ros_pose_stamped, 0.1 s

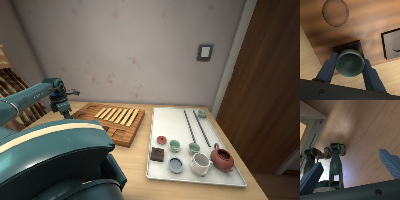R 336 -344 1115, 0 0 -100, 0 -100 0, 110. L 68 736 873, -1 0 -100, 11 -99 0, 47. Base. Head 50 29. Camera 88 69 1270, 57 67 -48, 76 -65 0
right_pose: {position: {x: 0.3357, y: -0.3440, z: 1.1148}, orientation: {x: -1.000, y: 0.000, z: 0.000, w: 0.000}}
right_gripper: {position: 0.1100}
left_pose: {position: {x: 0.0675, y: 0.7362, z: 0.8726}, orientation: {x: 0.998, y: 0.056, z: -0.003, w: 0.001}}
left_gripper: {position: 0.0473}
base: {forward: 0.0000, left: 0.0000, turn_left: 0.000}
head: {pan: 0.864, tilt: 0.500}

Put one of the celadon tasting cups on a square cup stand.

left_pose: {position: {x: 0.0674, y: 0.7361, z: 0.8729}, orientation: {x: 0.998, y: 0.056, z: -0.003, w: 0.001}}
left_gripper: {position: 0.0603}
base: {forward: 0.0001, left: -0.0001, turn_left: 0.000}
head: {pan: 0.866, tilt: 0.500}
